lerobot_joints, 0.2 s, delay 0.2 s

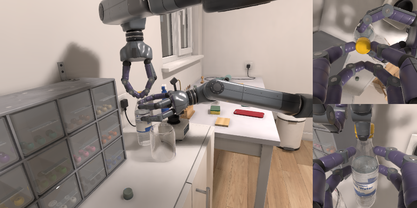R joints 3 3 -20 103 32 -26 63, 757 -3 154, 83 54 -14, 54 -84 -1, 32, tips 22 -25 175, 22 26 175, -22 36 175, -22 -36 175. L joints 86 9 -81 42 -101 97 -121, 749 17 227, -4 7 -100, -89 -45 1, 24, tips 24 17 177, 22 -26 176, -22 -7 174, -22 6 174. Torso joints 689. Camera 408 547 390, 44 -84 -32, -89 -44 -7
{"right_j1.pos": 2.8, "right_j2.pos": 3.0, "right_j3.pos": -20.3, "right_j4.pos": 103.0, "right_j5.pos": 31.7, "right_j6.pos": -25.7, "right_j7.pos": 63.2, "right_grip.pos": 21, "right_thumb_x.pos": 22.2, "right_thumb_y.pos": -25.2, "right_thumb_z.pos": 174.5, "right_index_x.pos": 22.1, "right_index_y.pos": 26.0, "right_index_z.pos": 174.8, "right_middle_x.pos": -22.1, "right_middle_y.pos": 35.6, "right_middle_z.pos": 175.3, "right_ring_x.pos": -22.1, "right_ring_y.pos": -35.7, "right_ring_z.pos": 174.9, "left_j1.pos": 86.2, "left_j2.pos": 8.9, "left_j3.pos": -81.3, "left_j4.pos": 41.9, "left_j5.pos": -100.7, "left_j6.pos": 96.6, "left_j7.pos": -121.0, "left_grip.pos": 16, "left_thumb_x.pos": 23.8, "left_thumb_y.pos": 17.5, "left_thumb_z.pos": 176.5, "left_index_x.pos": 22.1, "left_index_y.pos": -25.8, "left_index_z.pos": 176.5, "left_middle_x.pos": -22.1, "left_middle_y.pos": -6.7, "left_middle_z.pos": 174.2, "left_ring_x.pos": -22.1, "left_ring_y.pos": 6.2, "left_ring_z.pos": 174.3, "t1.pos": 689.0}

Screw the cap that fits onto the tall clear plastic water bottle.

{"right_j1.pos": 2.9, "right_j2.pos": 4.1, "right_j3.pos": -20.7, "right_j4.pos": 103.3, "right_j5.pos": 33.1, "right_j6.pos": -25.3, "right_j7.pos": 62.7, "right_grip.pos": 11, "right_thumb_x.pos": 22.1, "right_thumb_y.pos": -10.0, "right_thumb_z.pos": 168.6, "right_index_x.pos": 22.1, "right_index_y.pos": 2.5, "right_index_z.pos": 166.0, "right_middle_x.pos": -22.1, "right_middle_y.pos": 1.1, "right_middle_z.pos": 163.5, "right_ring_x.pos": -22.1, "right_ring_y.pos": -1.5, "right_ring_z.pos": 162.6, "left_j1.pos": 86.4, "left_j2.pos": 9.1, "left_j3.pos": -81.7, "left_j4.pos": 42.3, "left_j5.pos": -100.9, "left_j6.pos": 96.1, "left_j7.pos": -127.9, "left_grip.pos": 6, "left_thumb_x.pos": 22.1, "left_thumb_y.pos": -9.1, "left_thumb_z.pos": 164.1, "left_index_x.pos": 22.1, "left_index_y.pos": 10.8, "left_index_z.pos": 159.7, "left_middle_x.pos": -22.1, "left_middle_y.pos": 21.5, "left_middle_z.pos": 157.8, "left_ring_x.pos": -22.1, "left_ring_y.pos": -21.9, "left_ring_z.pos": 157.2, "t1.pos": 689.1}
